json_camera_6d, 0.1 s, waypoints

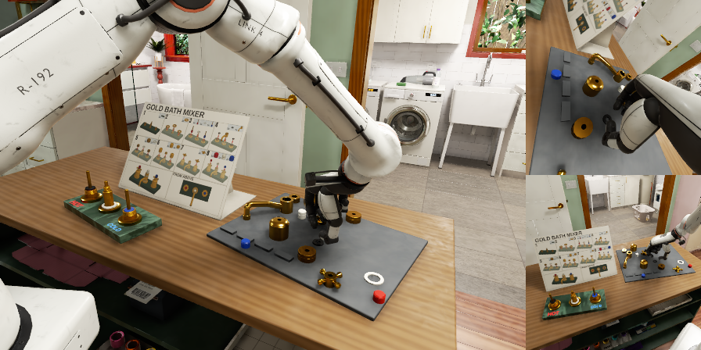R 135 141 825, -2 92 39, -27 -38 88, 16, tips 24 40 155, 24 93 156, 9 62 105, -14 57 93, -31 56 84. Base. Camera 464, 2 -93 -36
{"arm": {"position": [0.135, 0.141, 0.825], "rotation": [-0.963, 0.084, -0.257, -0.270, -0.382, 0.884], "gripper": 0.016, "thumb": [0.024, 0.040, 0.155], "index": [0.024, 0.093, 0.156], "middle": [0.009, 0.062, 0.105], "ring": [-0.014, 0.057, 0.093], "little": [-0.031, 0.056, 0.084]}, "base": [0.000, 0.000, 0.000]}

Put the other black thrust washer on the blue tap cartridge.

{"arm": {"position": [0.135, 0.142, 0.828], "rotation": [-0.963, 0.084, -0.258, -0.270, -0.382, 0.884], "gripper": 0.016, "thumb": [0.025, 0.041, 0.154], "index": [0.024, 0.093, 0.156], "middle": [0.009, 0.062, 0.105], "ring": [-0.014, 0.057, 0.093], "little": [-0.030, 0.056, 0.084]}, "base": [-0.001, 0.000, 0.000]}
